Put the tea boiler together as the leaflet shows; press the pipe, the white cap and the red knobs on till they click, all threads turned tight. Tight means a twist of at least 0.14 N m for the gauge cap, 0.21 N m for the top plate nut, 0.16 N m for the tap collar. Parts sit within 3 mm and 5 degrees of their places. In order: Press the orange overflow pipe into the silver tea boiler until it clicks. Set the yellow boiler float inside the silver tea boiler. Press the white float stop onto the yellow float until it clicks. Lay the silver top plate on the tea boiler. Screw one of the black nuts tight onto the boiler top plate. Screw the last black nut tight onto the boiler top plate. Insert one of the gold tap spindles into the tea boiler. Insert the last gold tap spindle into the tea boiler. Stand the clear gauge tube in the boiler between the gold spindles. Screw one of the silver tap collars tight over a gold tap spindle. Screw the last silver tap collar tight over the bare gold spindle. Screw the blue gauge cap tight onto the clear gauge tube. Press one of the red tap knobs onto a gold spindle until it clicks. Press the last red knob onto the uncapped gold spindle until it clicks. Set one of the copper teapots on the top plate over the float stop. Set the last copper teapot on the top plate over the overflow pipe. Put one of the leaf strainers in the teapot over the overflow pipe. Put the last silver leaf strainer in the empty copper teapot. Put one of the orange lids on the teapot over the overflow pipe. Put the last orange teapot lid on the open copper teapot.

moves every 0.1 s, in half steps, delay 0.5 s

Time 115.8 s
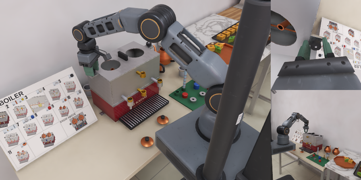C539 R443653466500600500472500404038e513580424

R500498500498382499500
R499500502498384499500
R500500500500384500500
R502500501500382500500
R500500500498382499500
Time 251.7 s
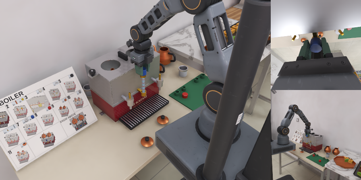C539 R499658471500600500578500563033e543557419

R501502498501604498500
R501502498500604500500
R501502498500602500500
R501502498500602500500
R500502500500604500500
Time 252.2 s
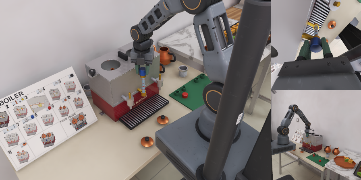C539 R500658471499600500595501469033e543557419

R500502500500604500500
R500502500500604500500
R500502500500604500500
R500502500500596500500
R500502500500560500500
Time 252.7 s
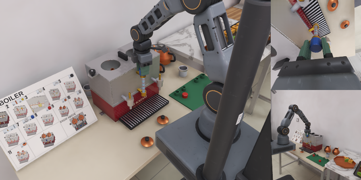C539 R500659471500600500527500404033e543557419

hold
hold
hold
R500502500500500500510
R500502500500500500509
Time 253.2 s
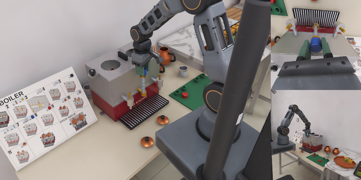C539 R500659471500600500440500420033e543557419

hold
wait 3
R500500500500472500500
R500498500500426500500
R500498500500394500500
R500498500500384500500
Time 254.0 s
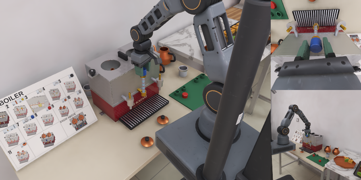C539 R500659470500600500436500423042e543557419

R500500500498382499500
R500500500498382499500
R499500502500384500500
R502500501500384500500
R502500501500382500500
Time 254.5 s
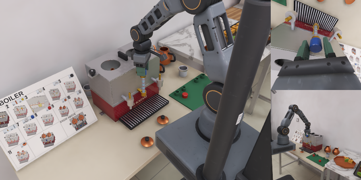C539 R500659470500600500480500402042e543557419

R500500500500382500500
R500500500498384499500
R500500500498384499500
R500500500500382500500
R500500500500382500500
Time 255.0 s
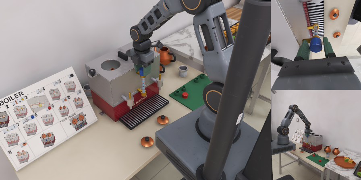C539 R500659471500600500579500439042e543557419

R500500500498384499500
R500500500498384499500
R500500500499382502500
R500500500499382502500
R500500500500384500500
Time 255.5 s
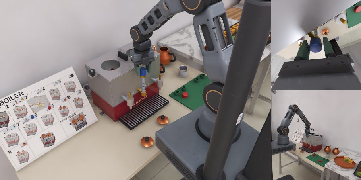C539 R500659471500600500590500544042e543557419

R500500500500384500500
R500498500500410500500
R500498500500456500500
R500500500
hold
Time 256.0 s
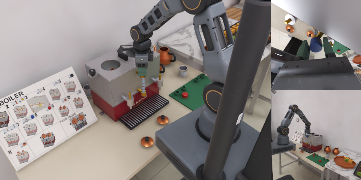C539 R500659471500600500499500600042e543557419

hold
R500500500500500500460
R500500500500500500460
R500500500500500500460
hold
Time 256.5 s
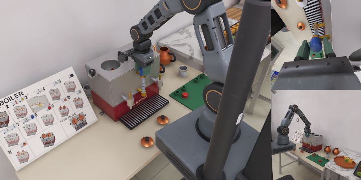C539 R500658471500600500440500580042e543557419

R500500500500500500465
hold
R500500500500526500500
R502500501500568500500
R502500501500596500500
R502500501500604500500
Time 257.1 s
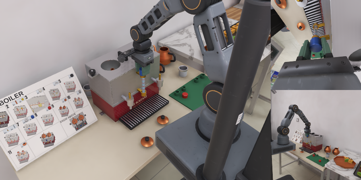C539 R500659471500600500440500580033e543557419

R500500500500606500500
R500500500501608498500
R500500500501608498500
R502500501500606500500
R502500501501606498500
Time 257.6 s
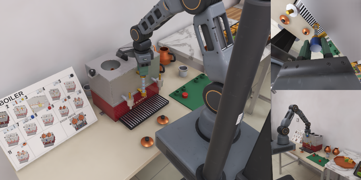C539 R500659471500600500489500599032e543557419

R502500501501606498500
R502500501501606498500
R502500501501606498500
R502500501501606498500
R502500501501606498500
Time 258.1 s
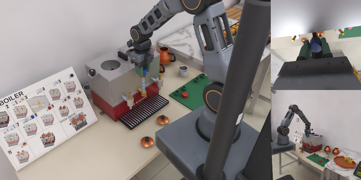C539 R500659471500600500579501561032e543557419

R502500501501606498500
R502500501501606498500
R502500501501606498500
R502500501501608498500
R502500501501608498500
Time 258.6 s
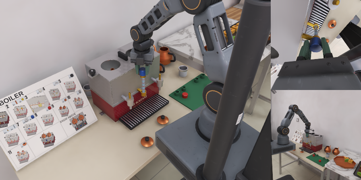C539 R499659471499600500594500465032e543557419

R502500501501606498500
R502500501501606498500
R502500501501606498500
R502500501501582498500
R503500499500538500500
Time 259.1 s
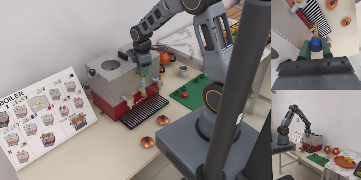C539 R499659471499600500519500402032e543557419

hold
hold
R503500499499500497510
hold
hold
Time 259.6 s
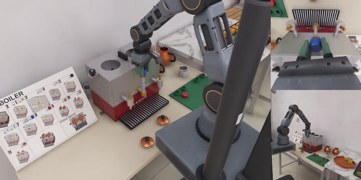C539 R499659471499600500438500422032e543557419

hold
R500500500500492500500
R499500502500450500500
R500500500500406500500
R500500500500386500500
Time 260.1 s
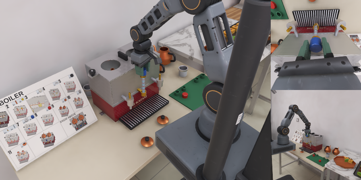C539 R500659471500600500436500423039e543557419

R500500500500382500500
R500500500500382500500
R500500500498384499500
R500500500498384499500
R500500500497382501500
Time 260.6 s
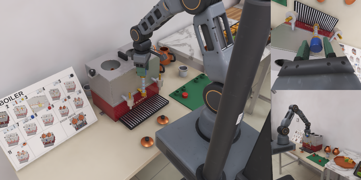C539 R500659471500600500480500402042e543557419

R500500500499382502500
R500500500500384500500
R500500500500384500500
R500500500500382500500
R500500500500382500500
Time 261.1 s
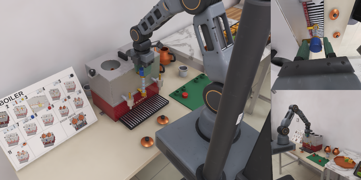C539 R500659471500600500579500439042e543557419

R500500500498384499500
R500500500498384499500
R500500500500384500500
R500498500500382500500
R500500500500382500500
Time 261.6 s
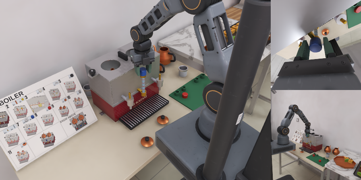C539 R500659471500600500589500545042e543557419

R500500500500384500500
R500500500500392500500
R500500500500432500500
R500500500500476500500
hold
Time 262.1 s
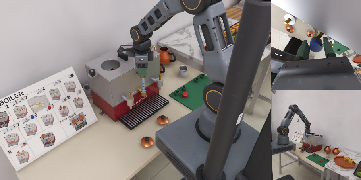C539 R500659471500600500499500600042e543557419

hold
R500500500500500500460
R500500500500500500460
R500500500500502500460
R500500500500502500461
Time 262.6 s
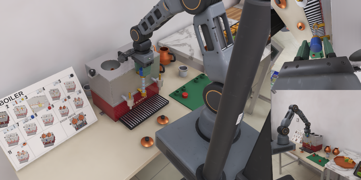C539 R500659470500600500440500580042e543557419

hold
hold
R502500501498506499500
R502500501500544500500
R502500501500586500500
R500500500500604500500
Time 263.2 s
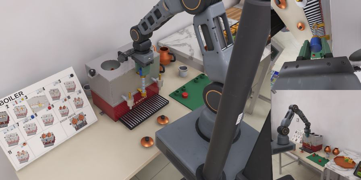C539 R499659471500600500440500580033e543557419

R500500500500606500500
R500500500500606500500
R500500500500606500500
R502500501500606500500
R502500501500606500500
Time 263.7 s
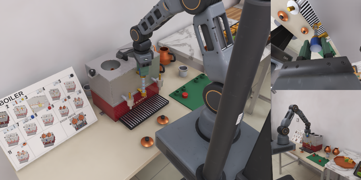C539 R499659471500600500480500598033e543557419

R502500501500606500500
R502500501500606500500
R502500501501608498500
R502500501501608498500
R502500501501606498500
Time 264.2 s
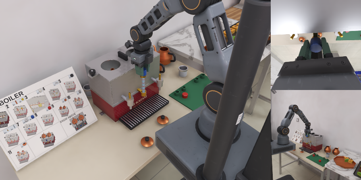C539 R499659471500600500572500569033e543557419

R502500501501606498500
R502500501501606498500
R502500501501606498500
R502500501501606498500
R502500501501606498500
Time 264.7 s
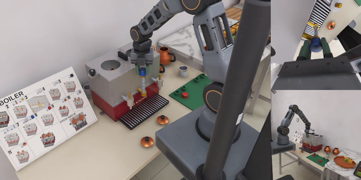C539 R499659471500600499597500475033e543557419

R502500501501606498500
R502500501501606498500
R502500501501606498500
R502500501501600498500
R502500501501562498500
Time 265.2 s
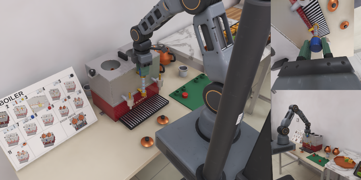C539 R499659471499600500530500405033e543557419

hold
hold
R502500501501500498500
hold
R502500501501500498510
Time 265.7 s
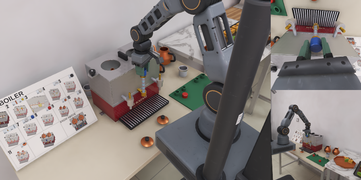C539 R499659471499600500440499420033e543557419

R502500501501500498509
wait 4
R498500499500490500500
R498500499500450500500
R500500500500406500500
R500500500500386500500
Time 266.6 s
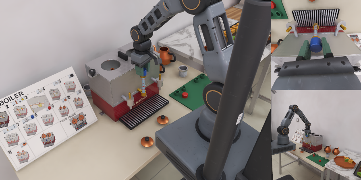C539 R500659471499600500436500423039e543557419

R500500500498384499500
R500500500498384499500
R500500500500382500500
R500498500500382500500
R500498500500384500500
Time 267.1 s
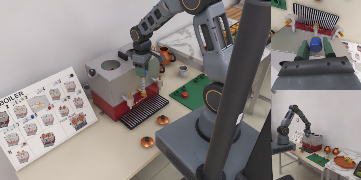C539 R500659471500600500469500405042e543557419

R500500500500384500500
R502500501498382499500
R502500501498382499500
R500500500500384500500
R500500500500384500500
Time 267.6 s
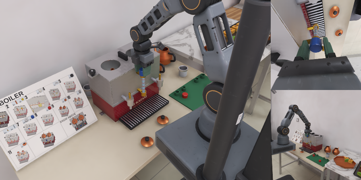C539 R500659471500600500572500431042e543557419

R500500500498382499500
R500500500498382499500
R500500500500384500500
R500500500499384502500
R500500500498382499500
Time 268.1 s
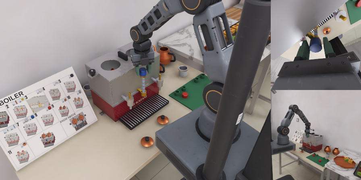C539 R500659471500600500594500534042e543557419

R500500500500382500500
R500500500500392500500
R500500500500434500500
R500500500500476500500
hold
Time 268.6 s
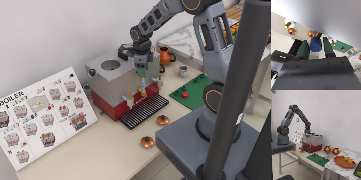C539 R500659471500600500511500599042e543557419

hold
R500500500500502500460
R500500500500500500460
R500500500500500500460
hold
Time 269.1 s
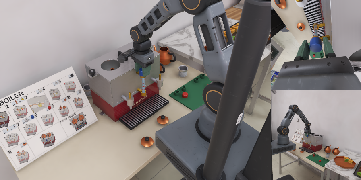C539 R500659471500600500440500580042e543557419

hold
R500500500500500500464
hold
hold
R500500500500508500500
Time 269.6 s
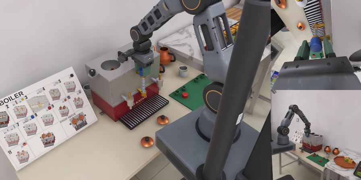C539 R500659471500600500440500580042e543557419

R500500500500546500500
R500500500500586500500
R500500500500604500500
R500500500500608500500
R500500500500608500500
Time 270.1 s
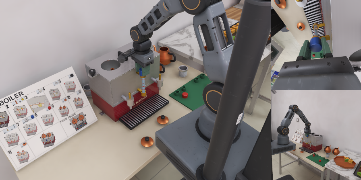C539 R500659471500600500441500580032e543557419

R500500500500608500500
R500500500500608500500
R500500500500606500500
R500500500501608498500
R500500500501608498500
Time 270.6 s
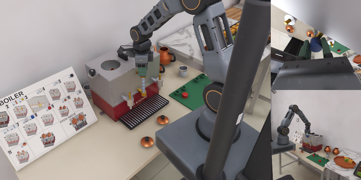C539 R500659471500600500521500598032e543557419

R502500501501608498500
R502500501501608498500
R502500501501608498500
R502500501501606498500
R502500501501606498500
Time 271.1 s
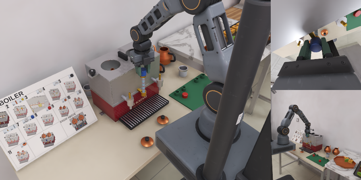C539 R499659471500600499595500532032e543557419

R502500501501608498500
R502500501501608498500
R502500501501604498500
R502500501501584498500
R502500501501562498500
